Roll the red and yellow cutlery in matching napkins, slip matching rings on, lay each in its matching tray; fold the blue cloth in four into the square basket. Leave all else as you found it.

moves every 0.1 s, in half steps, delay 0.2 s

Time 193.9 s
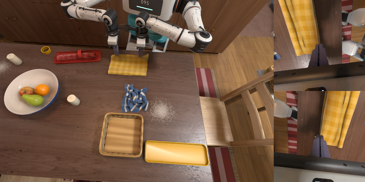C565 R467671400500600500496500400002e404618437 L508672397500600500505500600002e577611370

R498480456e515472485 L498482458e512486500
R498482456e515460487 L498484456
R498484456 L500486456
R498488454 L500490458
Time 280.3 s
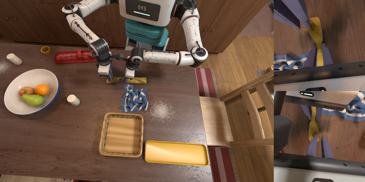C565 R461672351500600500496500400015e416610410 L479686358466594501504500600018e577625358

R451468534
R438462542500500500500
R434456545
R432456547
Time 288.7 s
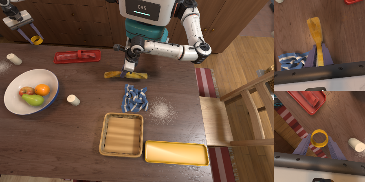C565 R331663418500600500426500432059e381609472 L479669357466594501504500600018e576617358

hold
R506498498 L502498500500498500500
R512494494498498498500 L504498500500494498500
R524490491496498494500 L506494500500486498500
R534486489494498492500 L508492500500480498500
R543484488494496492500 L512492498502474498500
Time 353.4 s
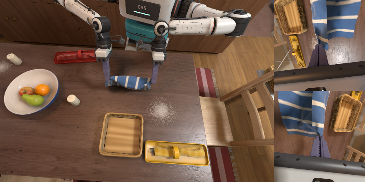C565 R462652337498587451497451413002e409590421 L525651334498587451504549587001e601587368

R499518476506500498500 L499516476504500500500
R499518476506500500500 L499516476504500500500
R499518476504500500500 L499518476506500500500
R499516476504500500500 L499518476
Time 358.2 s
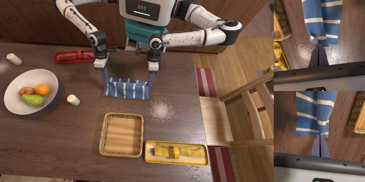C565 R455672344499594465496465406002e405598422 L522672341498593464504536593001e597594364

R500516512508500500500 L502516512508500498500
R500516510510500500500 L502516510508500500500
R500516508510500500500 L502516508510498500500
R500514508510500498500 L502516506510498498500
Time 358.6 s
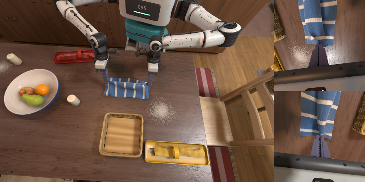C565 R455676347499595470496470405002e405599421 L522675344499595470504530595001e597596364

R500514508510500498500 L500516506510500498500
R500514506510500500500 L500514506510500498500
R500514504510500500500 L502512506510500498500
R500510504506500500500 L502510504
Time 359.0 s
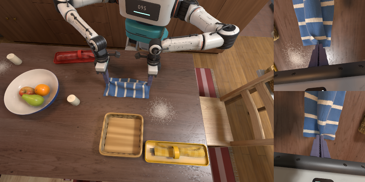C565 R455679349500597477496477403002e406600419 L522679346499597478504522597001e597598363

R500504502504500500500 L502506504502500500500
R500502502 L502502502502500500500
hold
hold
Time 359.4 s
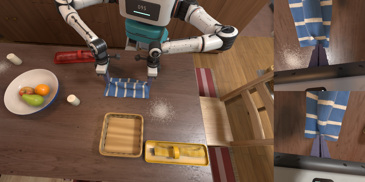C565 R456681350499598483496483402002e408602418 L522681347499598482504518598001e597600363

L500500500
hold
R498498498 L500498498
R498494496498502500500 L500494496498502500500
R498488494496502500500 L498490490496502500500
R496484494494502502500 L499486486494502500500
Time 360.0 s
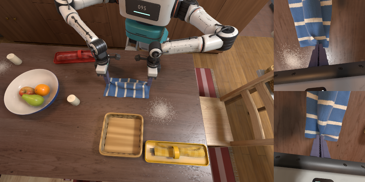C565 R455681350499599483496483402002e408602418 L522681347499599483504517598001e597600363

R496482492494504502500 L499482484494502500500
R496480490494504500500 L499478482494504500500
R494480488494504500500 L497478480494504500500
R494480490492504502500e498486506 L497480480492502500500
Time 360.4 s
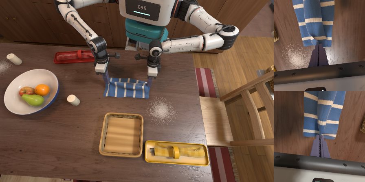C565 R455678348499598479494479402002e407600418 L522678344498598479506521598001e597598363

R496480490492502502500e500480506 L499480480492502500500
R496478490494502502500e500486504 L499480482492504500500
R496480488494504500500 L497480480494504500500
R497482486494504500500 L497482480494502500500
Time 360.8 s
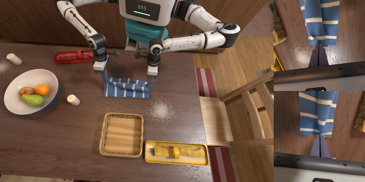C565 R454673346498596473492473404002e407597420 L521673340497596474508526596001e597597364

R497482484494502502500 L499484480494502500500
R497482482494502502500 L499484478494502500500e500486504
R495484480494500502500 L499484476494500500500
R495486478 L497484478494500500500
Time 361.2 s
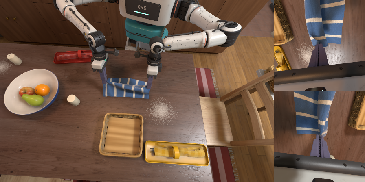C565 R454669342497595469490469405002e407596420 L521669335497595469511531595001e597595364

R497486476496500500500 L499486478496500500500
R497486476494502500500 L499486476496500500500
R497488478 L499486476496500500500
R497490478496500502500 L499488478496500500500
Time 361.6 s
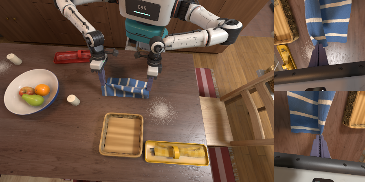C565 R453666338496594466490466407002e408595419 L520665330496594466511534593001e596593364

R497494478 L499492476
R495496478 L499496478
R497498478 L499498478
R497498478 L499500478
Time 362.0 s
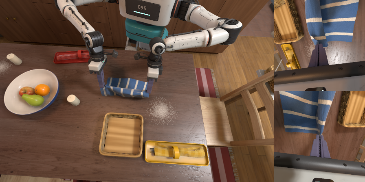C565 R453663333496593463490463408002e410595417 L519663325495593464511537592001e596593364

R497498478e512496492 L499500478
R497498478 L499500478
R497498478 L499500478498500500500
R497500480 L497500480
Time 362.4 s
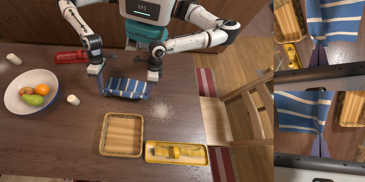C565 R452663328496593463490463408002e413596415 L519662320495593464511537592001e594593364

R497500480 L497498480
R497500482 L499498482
R496500488 L500500488
R498500494 L500500492
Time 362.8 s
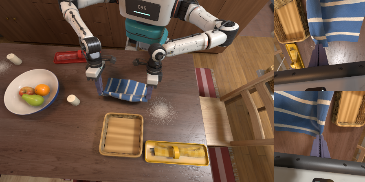C565 R451662323496593463490463408002e416596413 L518662315495593463511537592001e593594363

R498500496
hold
hold
hold
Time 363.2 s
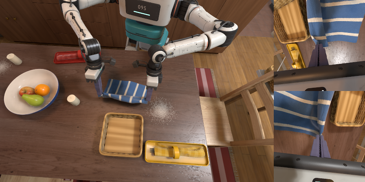C565 R451662321496593463490463408002e417597412 L518662313495593463511537592001e592594363

L500502500
R498500502 L500504498
R496502502500502500500 L498506496500502498500
R494504502502504500500 L496508496502504498500
R494506502502504500500 L494512496
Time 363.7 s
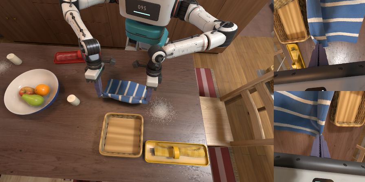C565 R451663321496593463490463408002e417597412 L518662313495593463511537592001e592595363

R496506502502504500500 L494514494502504500500
R494506504502504500500 L494512494
R494506504502504500500 L494512494502504498500
R494506504502506500500 L494512494502504498500
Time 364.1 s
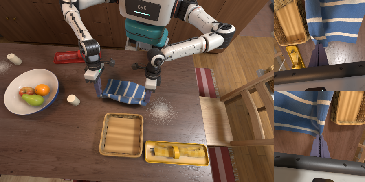C565 R450664321495593464487464408002e417597411 L517665312494593465514536592001e591596362

R494506504 L494512494502504500500
R496506506502504500500 L496510498500504500500
R496506508 L498508502
R500504510 L500506506500502498500e496496500
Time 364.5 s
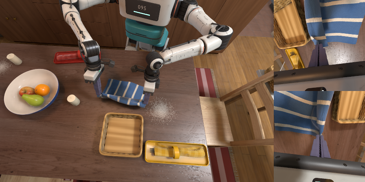C565 R449665322494594466484465408002e417598411 L515668311493594466516534592001e589597361

R501502514500502500500 L502504508e502494502
R501500516 L504502512e504496502
R501502518 L503504514502500500500e506498502
R503504518502500500500 L503504514
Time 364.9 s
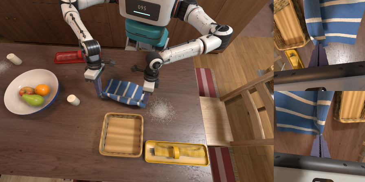C565 R449666325494594466482465408002e416598412 L515669312494594466518534592001e589597361

R503506518 L505504514
R503506518502500500500 L505506514
R503508518 L505508516502500498500
R503508520502500500500e494494506 L505508516
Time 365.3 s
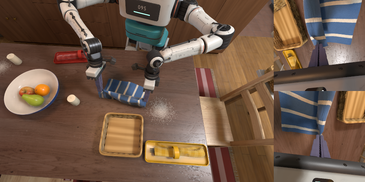C565 R450667329494594467482466408002e414598414 L516669315493594467518534592001e591597362

R505510520e494494506 L505508516
R505510518502500500500e494498506 L505508516502500500500
R503510518 L505508516
R503510520502500500500 L505508516502500498500
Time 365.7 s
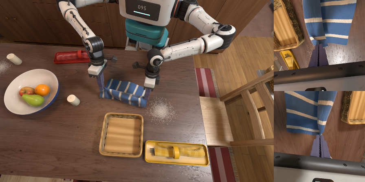C565 R451669333494594468482467407002e412597416 L517671319494594468518533593001e592597362

R505510520504500500500 L505508516502500498500
R505510518504500498500 L505510516504500498500
R505512516504500498500 L506512512504500498500
R503514516506500498500 L506512512506500498500
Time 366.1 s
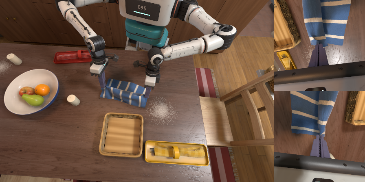C565 R452671337494595470482469407002e410597417 L518673323494595469518531593001e593598362

R503516514510500498500 L506512512508500498500
R504516512510500498500 L506512510510500498500
R504516512508500498500 L506514510510500496500
R503516514508500500500 L504514512508500496500
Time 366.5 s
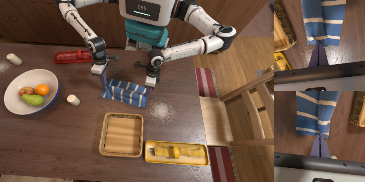C565 R453674341496597475482474405002e410598417 L519676326494597475518526595001e594599362

R503516514510500500500 L504514510508500498500
R504516512510500498500 L504512508510500498500
R502516508510500498500 L504512508510500496500
R502514508510500498500 L502510508510500496500
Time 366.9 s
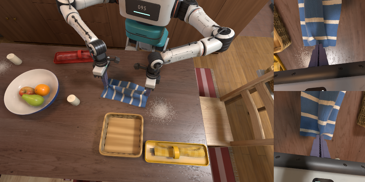C565 R454678344496598481482481403002e411600415 L519679328496598482519519596001e593601362

R502512508510500498500 L504510506510500498500
R502512508510500498500 L502508506510500498500
R500510506508502498500 L502508504508500498500
R498506504506502498500 L502506504506500498500
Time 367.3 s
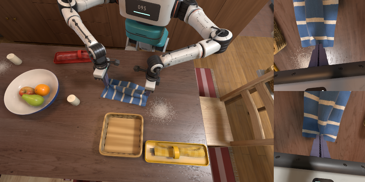C565 R455681345498599489482489402002e413602414 L520681330497599490519511598001e592602361

R500504502
R500502502502500500500
hold
hold
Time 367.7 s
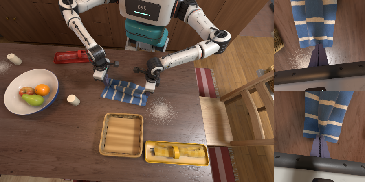C565 R455682346499600493481493402002e414604413 L520682330498600493519507598001e591603361

R500500502502500500500 L500502500502500498500
R500500504504502500500 L502502500504502498500
R502502506506504498500 L502500500506504498500
R504502510508506498500e508496494 L502500500508506498500
R501500514512506498500 L502502498510506496500
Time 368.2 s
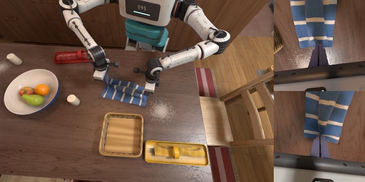C565 R455682347499600495480495402002e414604412 L520682330499600495520505598001e590603360

R501500514512508498500 L504502498512506496500
R501504514510506498500 L504504498510506496500
R502506510508506498500 L504506500508506496500
R500508506506504498500 L504508500
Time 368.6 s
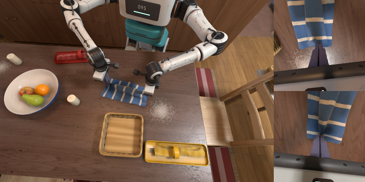C565 R455683349501600502475503403002e416604411 L520682330500600503524497597001e588604360

R498512500 L504510498502502498500
R498512498 L502512498
R496512498 L502514500498500500500e500498500
R496512498496500502500 L502512500494500500500
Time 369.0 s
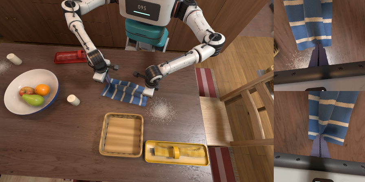C565 R456684350502600507473507404002e417606410 L521684330501600507527493596001e586606359

R498510500494500504500 L502510500494500500500
R498510500494500504500 L502510498494500502500
R498508498494500502500 L502510498492500502500
R498506498494500502500 L504508498
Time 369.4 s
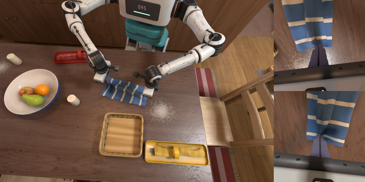C565 R456687350501600504473504404002e416606410 L521686330501600505528495596001e586606359

L502504498496500500500
R496502500
hold
hold
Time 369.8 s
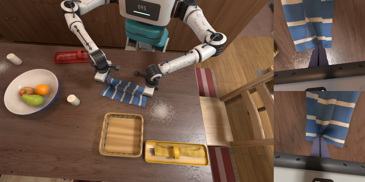C565 R456688350500600500473500404002e415606411 L521687330500600501528499596001e588606360

hold
hold
R498502502500500500511 L504502502498498498512
R500502506500500500516 L504502504
R500502510 L504502504
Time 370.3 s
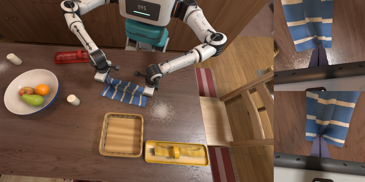C565 R456688350501600500473500404002e415606411 L521687330500600500528500596001e588606360

R502500510500500502509 L502502506500500500504
R502502508
R504502506500500500505 L500500504500500500504
R504500506 L502500504
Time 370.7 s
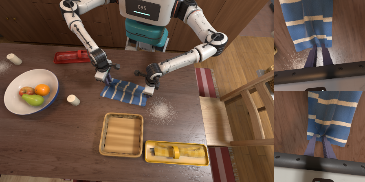C565 R456688352500600500473500404023e414606412 L521688331500600500527500596017e589606360

R502502504500500500504 L502502504
R502502504
R502500506 L500500502
hold
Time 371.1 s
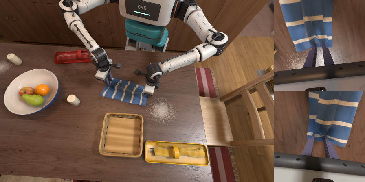C565 R456688353500600500473500404032e413606413 L521688332500600500527500596021e590606360

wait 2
R500502502500500500504 L500502502500500500504
R502502502500500500508 L500502502500500500508
R502502504 L502500504
R502502504 L502500504500500500512
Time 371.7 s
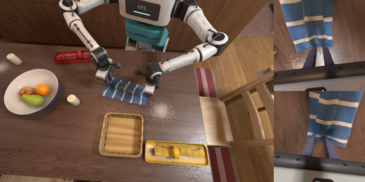C565 R456688354500600500473500404032e413606413 L521688332500600500527500596021e590606360

L502500504
R500502502500500500503 L500502504500500500504
L500502504
R500502502 L502500504502500500504
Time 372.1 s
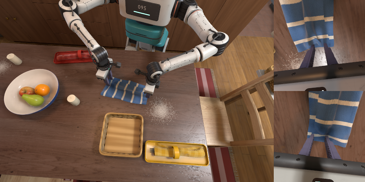C565 R457688354500600500473500404040e412606413 L522688333500600500527500596033e590606360

L502500504
R500500502 L502502504500500500500
hold
L500500502
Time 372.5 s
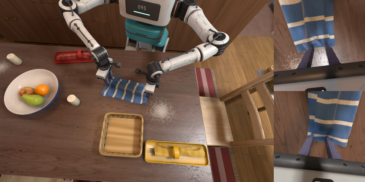C565 R457688355500600500473500404042e412606413 L522688334500600500527500596040e591606360

hold
hold
R500498500 L500498500
R500496500 L500494500
R500488500e500488502 L500488500500502500500
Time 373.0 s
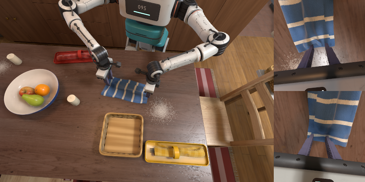C565 R457688355500600500473500404043e412606413 L522688335500600500527500596040e591606360

R500480500500502498500e502484500 L500482498
R500478498 L500478498
R500478498500502500500 L500476498500502500503
R500474500 L500474498500504500500
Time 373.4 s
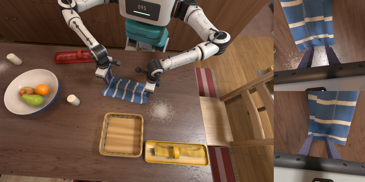C565 R457685355500600500472500404043e412603414 L522685335500600500528500596040e591605361

R502472500500504500500 L498474496500504500500
R506472502500508500500 L494472492500508500500
R510470506500512500503 L488470488500512500500
R514466511500518500500 L483466481500516500500e480482499
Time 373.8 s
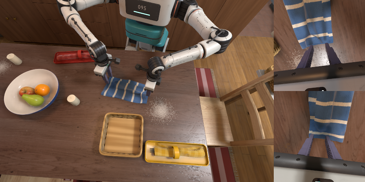C565 R457679355500600500469500405043e412601414 L522679334500600500531500595043e591603361

R518464513500522500505 L479464477500522500504e470482497
R520464513500524500500 L477464475500524500500e468486497
R521464513502526500500 L477464473500524500500
R520466513502524500500 L477466475498524500500
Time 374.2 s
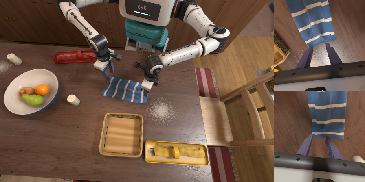C565 R460671357500600499456499410048e412597415 L518671329500600501544499590047e587599360

R516470511500520500500 L481470479498520500500
R512480508500514500500 L487480485500514500500
R508488504500508500503 L492488492500508500503
L496496496
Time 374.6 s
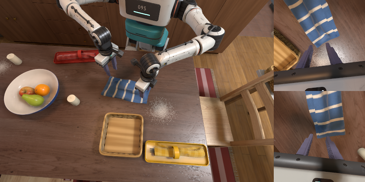C565 R464664360500600500441500419048e414593415 L513664324500600500559500581047e580597360

hold
R500500500
hold
hold
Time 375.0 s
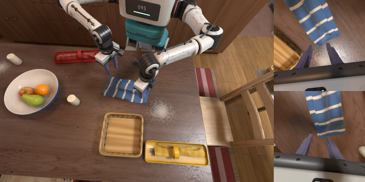C565 R465663360500600500439500420051e414592416 L513663324500600500560500580050e578597360

hold
R502502500500504500500e504492500 L496502500500504500500
R506504500500508500500 L492502498500508500500
R514504499500514500500 L484506495500514500500
R522508499500520500500 L478508495500522500500
R526510499500526500500 L472510493500526500500
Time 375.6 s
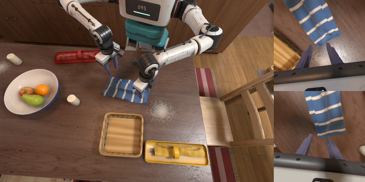C565 R466664360500600500437500422051e415591415 L512663323500600500563500578050e577597360

R526510499500528500500 L470510493500528500500
R526510499500528500500 L468512493500530500500
R528512499500530498500 L468512493498530502500
R528512499500530498500 L468510493498528502500
